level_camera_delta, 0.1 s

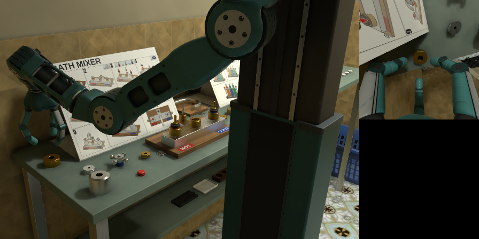R -368 440 930, 0 100 0, -4 0 -100, 58, tips 0 -37 152, 32 18 152, -32 18 152. Base. Camera 526, 0 38 92, 100 -1 0

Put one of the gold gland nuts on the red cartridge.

R500534500500500500501t500500500i500501500m499500500 B500500500
